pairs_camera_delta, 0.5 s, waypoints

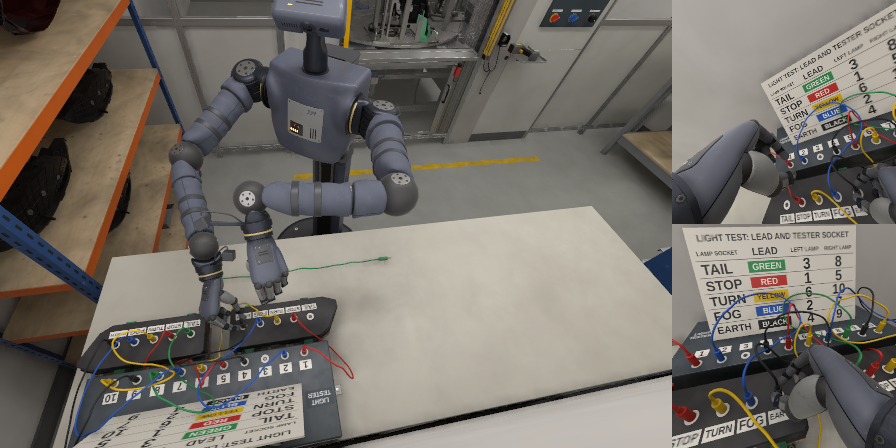R -260 260 797, 52 67 53, -34 73 -59, 5, tips 16 32 124, 16 60 126, 7 45 63, -10 43 56, -22 42 51. L -166 161 677, -10 75 66, -41 -63 66, 6, tips 15 -32 124, 15 -62 125, 6 -43 74, -10 -40 66, -21 -39 59. Base. Camera 908, 6 -60 -79

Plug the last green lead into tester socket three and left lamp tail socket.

R: position x=-29 y=-46 z=-20 rotation rx=+1.6 ry=-3.6 rz=+2.9 grip=+1 thumb thumb_x=+0 thumb_y=-1 thumb_z=+0 index index_x=-1 index_y=+2 index_z=+0 middle middle_x=+0 middle_y=-1 middle_z=+7 ring ring_x=+0 ring_y=-1 ring_z=+5 little little_x=+1 little_y=-3 little_z=+6 | L: position x=+7 y=-12 z=+12 rotation rx=+0.7 ry=+5.1 rz=-0.9 grip=-1 thumb thumb_x=+0 thumb_y=+0 thumb_z=+0 index index_x=+0 index_y=+0 index_z=+0 middle middle_x=+0 middle_y=+0 middle_z=-1 ring ring_x=+0 ring_y=+0 ring_z=+0 little little_x=+0 little_y=+0 little_z=+0 | base forward=+0 left=+0 turn_left=+0.0
